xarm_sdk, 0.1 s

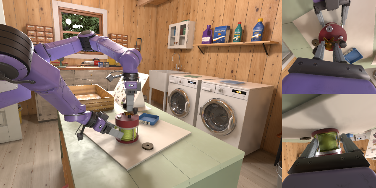R 492 203 51, 66 49 -56, -60 80 0, 79. L 551 210 168, -1 0 -100, -24 97 0, 30. Base. Camera 651 -466 394, -7 97 -23, 100 8 4
right.set_servo_cartesian([492.0, 203.2, 51.3, -180.0, 55.7, -143.2])
right.set_gripper_position(718)
left.set_servo_cartesian([551.3, 209.6, 168.4, -179.9, -0.3, -165.9])
left.set_gripper_position(268)
base.move(0.0, 0.0, 0.0)

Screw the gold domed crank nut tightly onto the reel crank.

right.set_servo_cartesian([492.4, 203.4, 51.1, -179.9, 55.7, -143.3])
right.set_gripper_position(634)
left.set_servo_cartesian([552.4, 209.3, 170.2, -180.2, 0.0, -129.4])
base.move(0.2, 0.0, 0.0)
